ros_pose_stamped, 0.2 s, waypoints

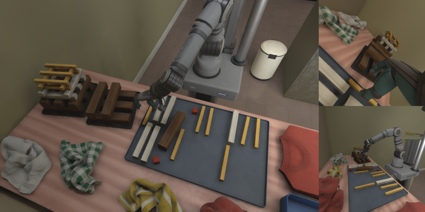R 461 -186 115, 0 0 -100, -1 -100 0, 52, tips 13 7 105, 18 72 105, 3 72 105. Base. Camera 904 56 790, -56 -23 -80, -34 94 -3
pose: {position: {x: 0.4606, y: -0.1856, z: 0.1145}, orientation: {x: 1.000, y: -0.003, z: 0.002, w: 0.002}}
gripper: {position: 0.0524}
thumb: {thumb_x: 0.0128, thumb_y: 0.0069, thumb_z: 0.1046}
index: {index_x: 0.0178, index_y: 0.0718, index_z: 0.1053}
middle: {middle_x: 0.0032, middle_y: 0.0719, middle_z: 0.1055}
base: {forward: 0.0000, left: 0.0000, turn_left: 0.000}

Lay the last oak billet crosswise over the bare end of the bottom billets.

pose: {position: {x: 0.4740, y: -0.0746, z: 0.0945}, orientation: {x: 0.998, y: -0.067, z: 0.001, w: 0.002}}
thumb: {thumb_x: 0.0129, thumb_y: 0.0071, thumb_z: 0.1046}
index: {index_x: 0.0178, index_y: 0.0723, index_z: 0.1053}
middle: {middle_x: 0.0033, middle_y: 0.0724, middle_z: 0.1055}
base: {forward: 0.0006, left: -0.0002, turn_left: 0.000}
